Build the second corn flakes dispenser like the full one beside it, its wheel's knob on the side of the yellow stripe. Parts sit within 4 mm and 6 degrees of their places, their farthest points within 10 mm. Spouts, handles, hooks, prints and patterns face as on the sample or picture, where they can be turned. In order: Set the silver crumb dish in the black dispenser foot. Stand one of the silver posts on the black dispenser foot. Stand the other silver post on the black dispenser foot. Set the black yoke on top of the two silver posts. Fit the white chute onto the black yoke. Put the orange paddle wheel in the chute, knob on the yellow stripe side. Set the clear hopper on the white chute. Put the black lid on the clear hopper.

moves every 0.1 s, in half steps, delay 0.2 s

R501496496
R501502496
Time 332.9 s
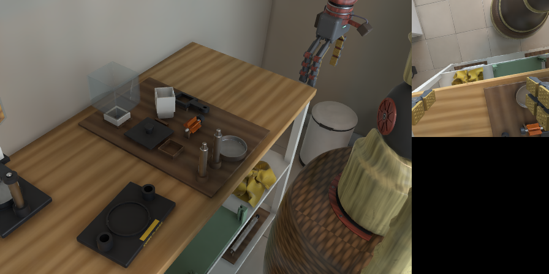C540 R589642492500600500433500426132e587495422

R501512497e499518504
R499528498e499536503
R499540496e499546504
R499548496e499548509
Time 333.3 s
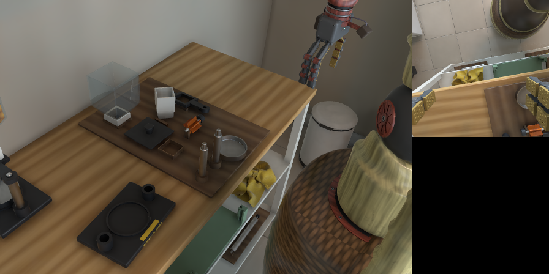C540 R589647492500600500433500426132e587499423

R501546497e499548511
R501540497e500544506
R501534497e499542503
R501536496e499542503
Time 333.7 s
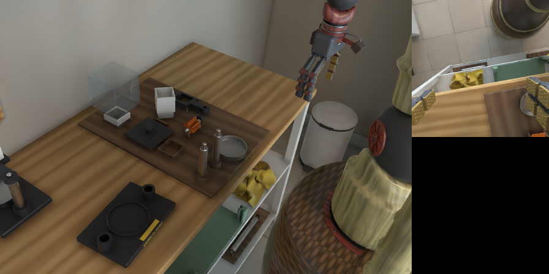C540 R589658493500600500433500426132e587508424

R499536496e499544504
R499536498e499542504
R499534498e499540503
R501528497e500538500
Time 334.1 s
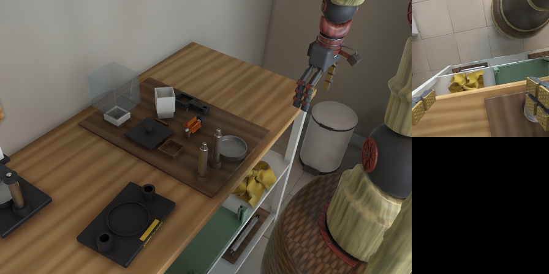C540 R589665492500600500433500426132e587517424

R501516497e499528496
hold
hold
hold
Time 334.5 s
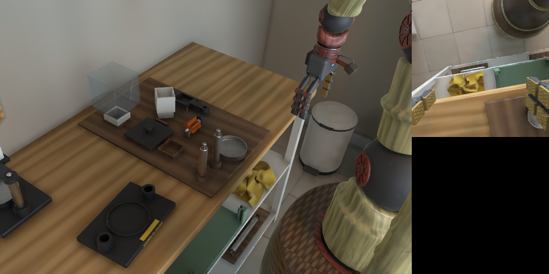C540 R589670492500600500433500426132e587522422

hold
hold
R499484496500500500492
R496472495
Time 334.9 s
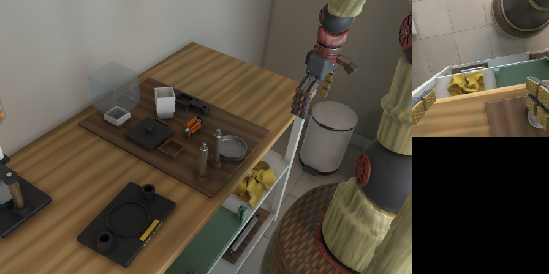C540 R589670492500600500433500426132e587522423

R481474494500506500500
R465490490500510500500
R454506490500512500500
R448518488500514500500
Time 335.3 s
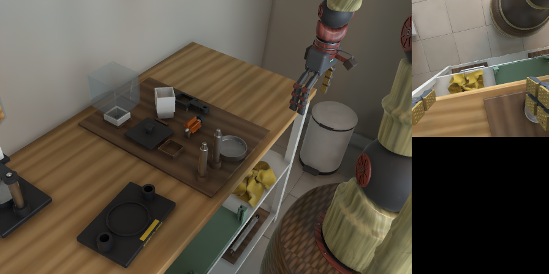C540 R585666492500600500430500429130e585520420

R437526489500516500500
R427526490501520502500
R416524494501522502500
R406522497501524502500
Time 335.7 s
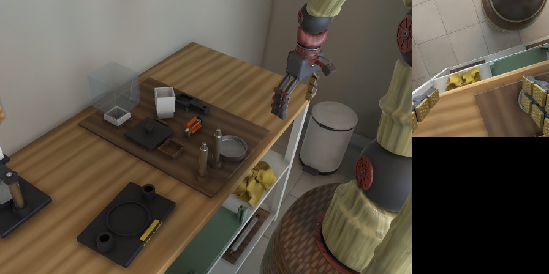C540 R569672490500600500420500440124e578523422

R399518495501526502500
R399510489501526502500
R404500477501526502500
R411498466501524502500
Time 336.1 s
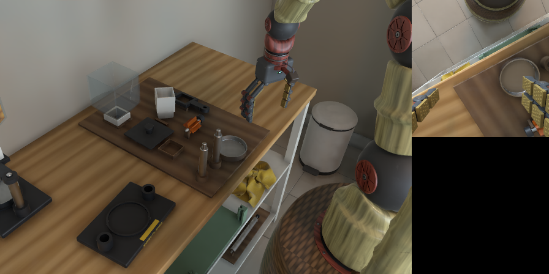C540 R550676490501600500411501455124e568526425

R429510463501520502500
R447528467501516502500
R470542480499510503500
R489544493
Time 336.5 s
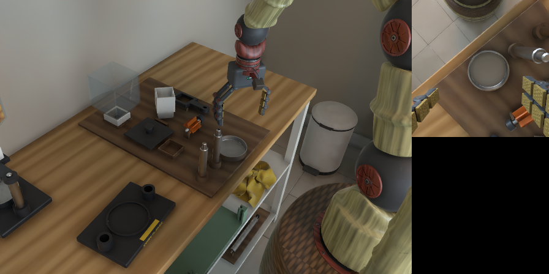C540 R533679483501600501405501470124e559528423

R499534498501500502500
R501522497
R501510497
hold
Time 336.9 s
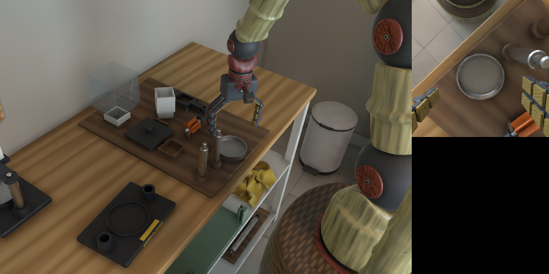C540 R532687482500600500404500471124e557532427

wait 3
R501496496
R501494496
R501494496
hold
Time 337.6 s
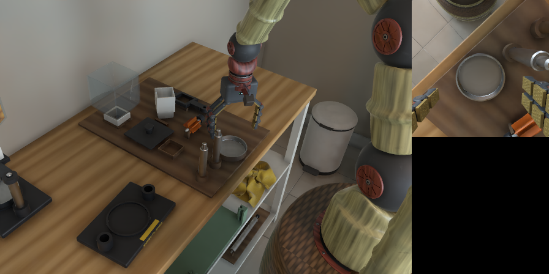C540 R532688482500600500404500471124e557533427

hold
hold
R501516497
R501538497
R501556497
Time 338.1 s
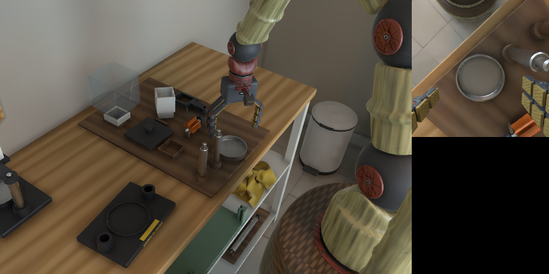C540 R532688482500600500404500471124e556533428

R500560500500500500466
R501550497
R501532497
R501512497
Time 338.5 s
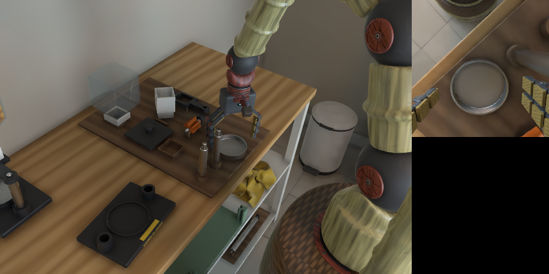C540 R532702482501600499404500471123e553542435

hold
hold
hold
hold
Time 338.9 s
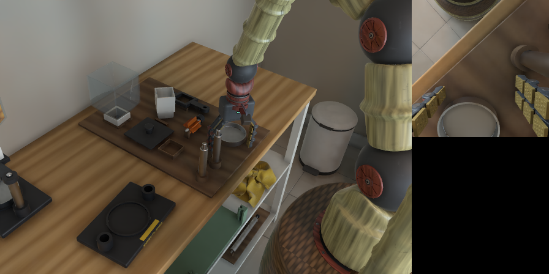C540 R532704482500600500404500471099e553543436

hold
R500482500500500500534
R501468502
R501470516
